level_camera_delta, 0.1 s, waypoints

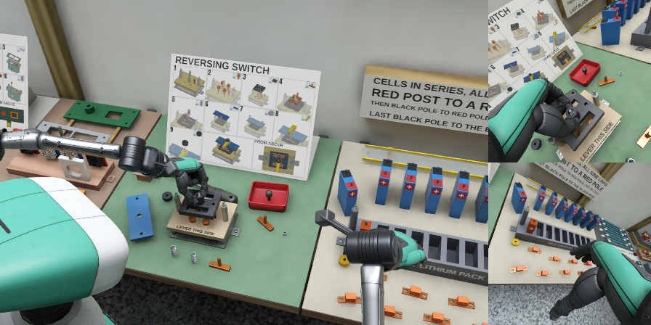R 218 858 585, 0 100 0, 68 0 73, 96, tips 15 -12 123, 21 106 124, 4 106 125, -13 107 122, -28 104 102. L -162 964 894, 22 96 -17, -64 1 -77, 6, tips 16 -33 124, 16 -63 125, 7 -45 63, -10 -43 56, -22 -41 51. Base. Camera 1926, -4 69 72, 100 5 0

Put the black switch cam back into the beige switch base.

R500499500 L500499500500500500494t502483495i503517494m500500500r500500500l501501501 B500500500
